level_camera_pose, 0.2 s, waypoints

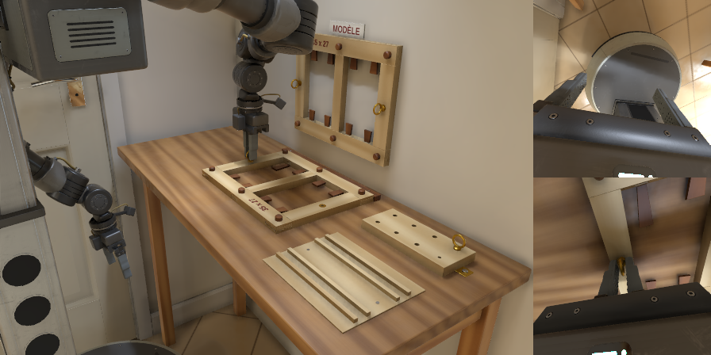R -43 430 1127, 0 100 0, 54 0 -84, 13. L -413 730 1036, 18 98 -4, 63 -15 -77, 110. Base. Camera 1270, 0 41 91, 100 0 0
R489608532500600500554500416013 L397683509518598496563485423110 B500500500

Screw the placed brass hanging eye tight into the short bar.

R489607532500600500584500446037
